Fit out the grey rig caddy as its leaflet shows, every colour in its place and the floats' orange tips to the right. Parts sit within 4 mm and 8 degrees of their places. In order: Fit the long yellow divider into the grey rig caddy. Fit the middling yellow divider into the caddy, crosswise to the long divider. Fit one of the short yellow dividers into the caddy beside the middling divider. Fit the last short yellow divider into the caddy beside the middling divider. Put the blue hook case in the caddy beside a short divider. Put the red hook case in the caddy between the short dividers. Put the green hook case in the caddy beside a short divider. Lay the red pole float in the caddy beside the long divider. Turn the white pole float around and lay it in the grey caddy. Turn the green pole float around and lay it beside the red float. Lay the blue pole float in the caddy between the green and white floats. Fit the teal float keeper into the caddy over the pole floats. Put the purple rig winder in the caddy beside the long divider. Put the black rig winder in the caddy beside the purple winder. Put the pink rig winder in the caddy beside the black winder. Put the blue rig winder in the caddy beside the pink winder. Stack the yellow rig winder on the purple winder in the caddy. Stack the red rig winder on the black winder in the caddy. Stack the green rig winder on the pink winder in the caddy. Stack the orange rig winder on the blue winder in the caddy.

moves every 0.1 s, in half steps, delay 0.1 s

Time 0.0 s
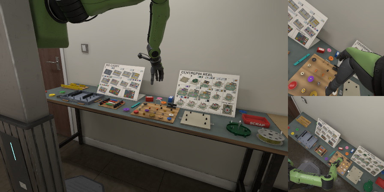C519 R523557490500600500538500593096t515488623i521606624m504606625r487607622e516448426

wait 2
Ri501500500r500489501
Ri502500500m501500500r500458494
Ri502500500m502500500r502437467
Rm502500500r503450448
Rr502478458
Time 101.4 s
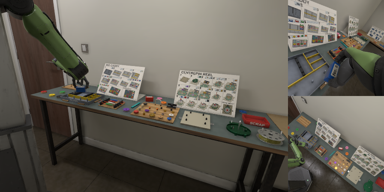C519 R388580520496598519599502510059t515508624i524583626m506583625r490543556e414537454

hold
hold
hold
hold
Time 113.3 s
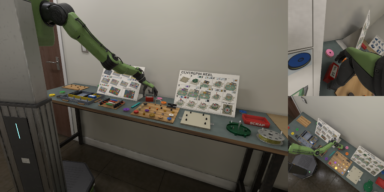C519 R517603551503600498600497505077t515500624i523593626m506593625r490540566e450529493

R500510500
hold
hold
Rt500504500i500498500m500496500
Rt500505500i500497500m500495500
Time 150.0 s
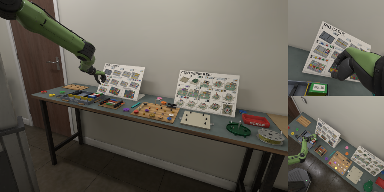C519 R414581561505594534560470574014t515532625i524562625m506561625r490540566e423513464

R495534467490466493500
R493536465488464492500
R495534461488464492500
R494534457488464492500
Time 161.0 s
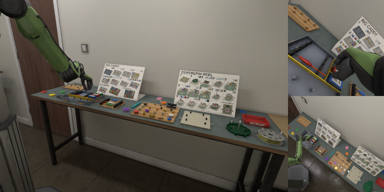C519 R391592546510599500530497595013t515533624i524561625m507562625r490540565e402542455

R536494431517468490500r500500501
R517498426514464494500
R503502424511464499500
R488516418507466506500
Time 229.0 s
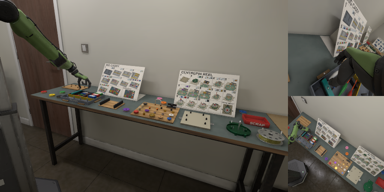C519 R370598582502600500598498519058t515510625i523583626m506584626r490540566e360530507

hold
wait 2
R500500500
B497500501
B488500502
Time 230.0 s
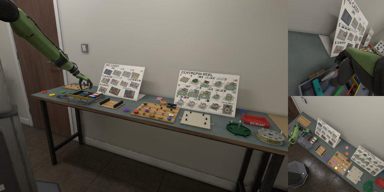C519 R376599575503600500597497524058t515510625i523583626m506584626r490540566e366529501

B435499510
B433499510
B433499510
B436500508
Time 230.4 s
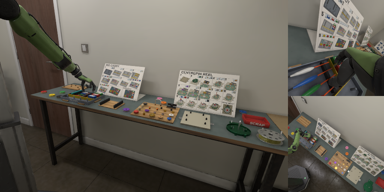C519 R389598556503600500596497526058t515510625i523583626m506584626r490540566e380529483

B441500508
R498500499500498500500 B450500507
B461500507
R497502503 B474500504
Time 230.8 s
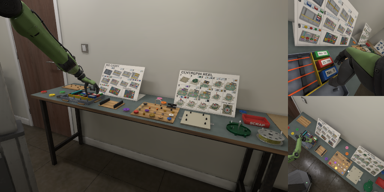C519 R401598540503600500596497529058t515510625i523583626m506584626r490540566e394529465

B487500502
B497500495
B501500481
B501500464
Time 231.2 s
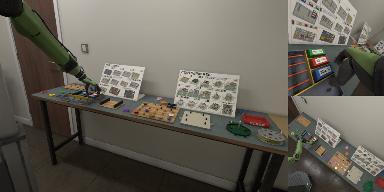C519 R404598537503600500596497529058t515510625i523583626m506584626r490540566e398529460

R505500497500502500500 B500500448
B500500437
B500500429
B500500425
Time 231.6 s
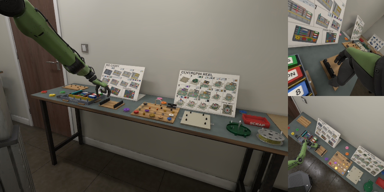C519 R430598527503600500599497513058t515510625i523583626m506584626r490540566e410529454

B500500424
R501498498 B500500427
B500500434
B500500446
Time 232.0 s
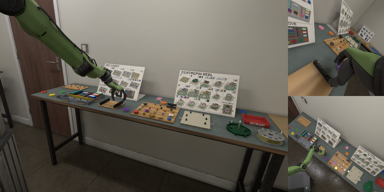C519 R463598508503600499600497492058t515510625i523583626m506584626r490540566e428529441

R498500501 B500500459
B500500475
R495498503
hold
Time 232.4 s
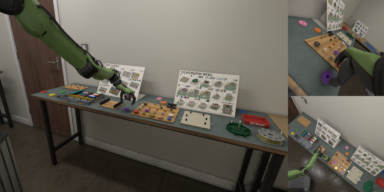C519 R477599497502600499598497482058t515510625i523583626m506584626r490540566e437529432

hold
hold
hold
R498510501500492500500
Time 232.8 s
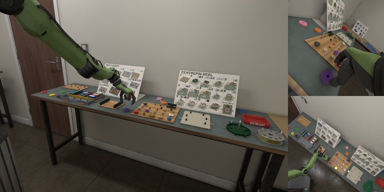C519 R477598497502600499598497482058t515510625i523583626m506584626r490540566e437529432

R493518502499482502500
R491522502499478502500
R493518502502480501500
R493518502502482501500
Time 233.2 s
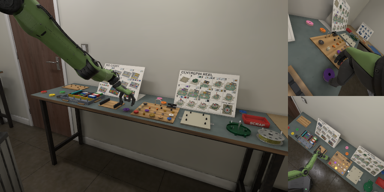C519 R476602498502600499600498494058t515510625i523583626m506584626r490540566e437530430

R496518501502484501500
R498520501499484502500
R498520501499486502500
R498518501499488502500
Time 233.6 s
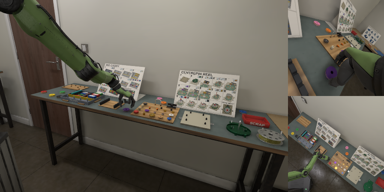C519 R475605498501600499600499505058t515510625i523583626m506584626r490540566e438532427

R500516500502488501500
R501514498502490501500
R501514498500492500500
R500512500500492500500
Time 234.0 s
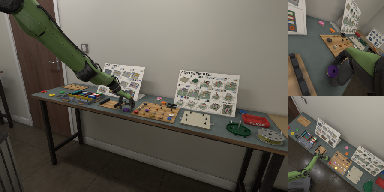C519 R475609498500600500599500513058t515510625i523583626m506584626r490540566e437533426

R499510502500492500500
R498510499500494500500
R498508499500494500500
hold
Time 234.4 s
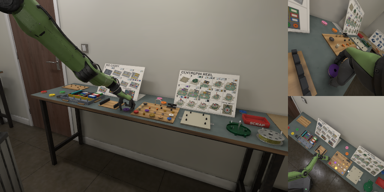C519 R475611498500600500598500518058t515510625i523583626m506584626r490540566e437533426

R500502500
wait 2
R500500500t500506500i500496500m500496500
Rt500507500i500495500m500495500
Rm500495500
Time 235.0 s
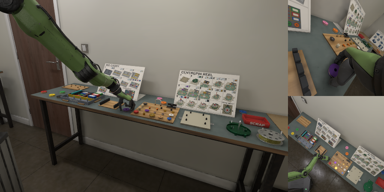C519 R475611498500600500598500519056t515511625i523583626m506583626r490540566e437533426

Rt500505500i500495500m500495500
Ri500495500m500494500
Rt500504500i500495500m500494500
Rt500499500i500498500m500499500
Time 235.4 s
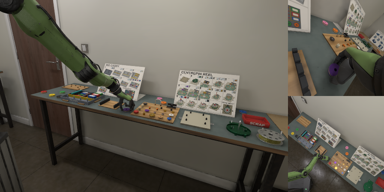C519 R475611498500600500598500519043t515518625i523576626m506577626r490540566e437533426

Rt500507499i500497499m500498499
Rt501514497i500495499m500495498r500500497
Rt501519496i499492499m500492498
Ri499492499m500492498r500500497
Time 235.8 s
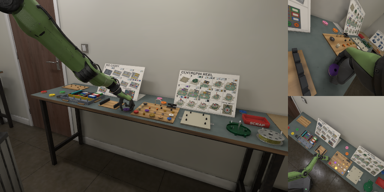C519 R475611498500600500598500519041t515519624i524575625m506575625r490540565e437533426

R500490500500506500500i499490498m500490497r500500497
R498480499501514498500
R495460496501522496500r500500497
R486450490499526496500
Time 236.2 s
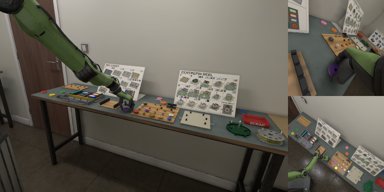C519 R475610498500600500599500515040t515519624i524574625m506575625r490540561e437533426

R474454480499532496500t502518497r500501497
R464468473501536498500
R457480469500540500500
R453484468498540499500t501518496m499491498r500501498
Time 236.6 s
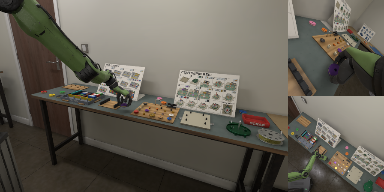C519 R470601494503600500600497493040t515519624i524574625m507575625r490541558e438533424

R451484467498538499500
R453484468499538498500
R459486469499534498500m500491498r500502499
R465490476499526498500
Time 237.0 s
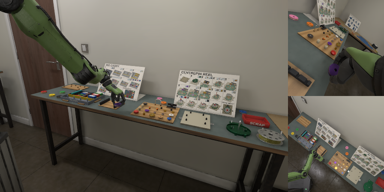C519 R461598488504600499594496466040t515519624i524574625m506575625r490542556e435535424

R481494486499514498500
hold
R500500500
R500500500500500500500
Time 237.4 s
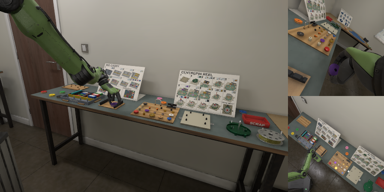C519 R457596484505600498589495455040t515519624i524574625m506575625r490544555e434536423

hold
hold
B504500508
B512500523
R497502503 B521501542
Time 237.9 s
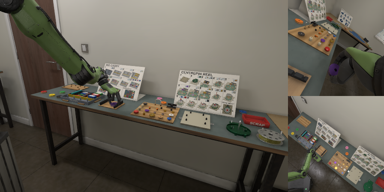C519 R455596486505600499590495456040t515519624i524574625m506575625r490544555e433536424

R494502507 B528501557
B533502567
R498498501 B536502572
B537503574
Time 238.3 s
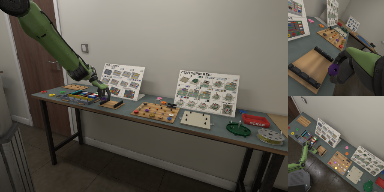C519 R429596512505600499596495471040t515519624i524574625m506575625r490544555e420536444

B535502570
B531502562
B525501549
B518501536
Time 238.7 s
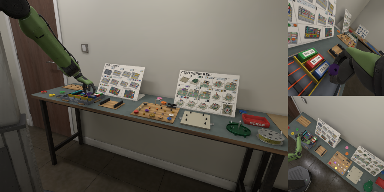C519 R394596536505600500599495490040t515519624i524574625m506575625r490544555e397536468

B509501518
R503500497 B502500512
R505500497 B499500520
B500500540
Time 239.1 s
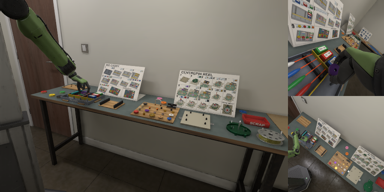C519 R384596541505600500600495496040t515519624i524574625m506575625r490544555e388536476

R496500501 B500500557
B500500564
B500500562
R501498498500500500500 B500500552
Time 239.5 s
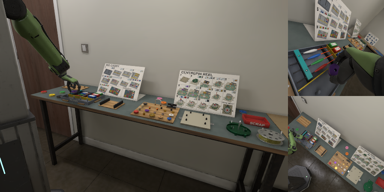C519 R359596545505600501599495511040t515519624i524574625m506575625r490544555e376536481

R502498499 B500500536
R502500501 B500500517
hold
R502502501
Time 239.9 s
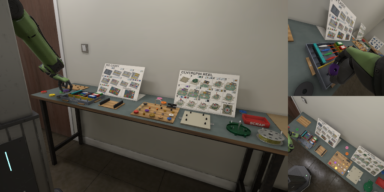C519 R346596546505600502598495520040t515519624i524574625m506575625r490544555e366536484

hold
hold
hold
hold
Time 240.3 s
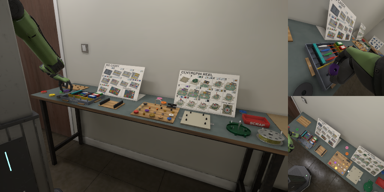C519 R346596546505600502598495520040t515519624i524574625m506575625r490544555e366536484

R501512502
R505522504499502502500
R506524502
R501518502
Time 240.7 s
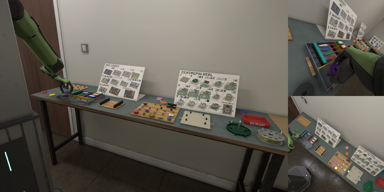C519 R347599547504600501598496519040t515519624i524574625m506575625r490544555e365537484

R500512500499500502500
R500510500
R502510501
R502508501
